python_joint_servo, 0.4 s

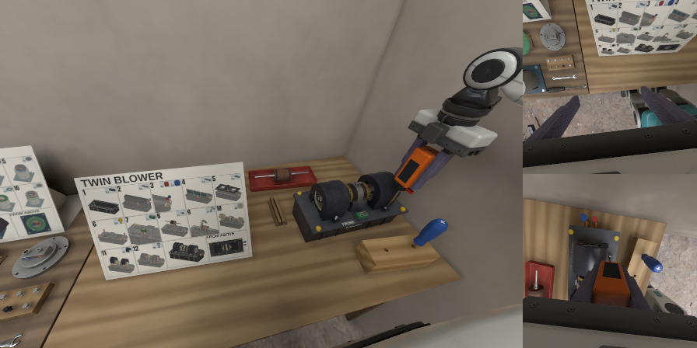R joints 122 84 -110 98 96 -102 105, 386 -496 237, 0 2 -100, -100 2 0, 42. L joints 149 65 -113 112 -56 110 -132, 330 320 388, 0 0 -100, 0 -100 0, 128. Torso joints 406. Base. Camera 151 -22 562, 72 -19 -67, -25 -97 0
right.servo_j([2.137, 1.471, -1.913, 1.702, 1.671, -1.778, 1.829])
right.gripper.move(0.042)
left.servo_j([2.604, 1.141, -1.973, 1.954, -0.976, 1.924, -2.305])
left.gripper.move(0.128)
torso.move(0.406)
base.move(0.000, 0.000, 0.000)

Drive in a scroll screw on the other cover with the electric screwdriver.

right.servo_j([2.142, 1.470, -1.905, 1.703, 1.672, -1.787, 1.807])
right.gripper.move(0.032)
left.servo_j([2.604, 1.143, -1.974, 1.957, -0.977, 1.923, -2.305])
